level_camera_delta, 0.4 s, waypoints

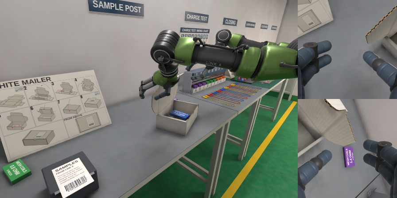R 240 193 898, -74 62 26, -27 -63 72, 46, tips 0 -32 145, 12 31 146, -12 31 147. L 7 224 607, -47 75 47, 88 35 31, 46, tips 0 32 145, 12 -31 147, -12 -31 147. Base. Camera 432, 0 37 93, 100 0 0

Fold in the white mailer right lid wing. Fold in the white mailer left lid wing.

R455532579464512487501t500500500i500500500m500500500 L499501500t500500501i500500501m500500500 B500500500
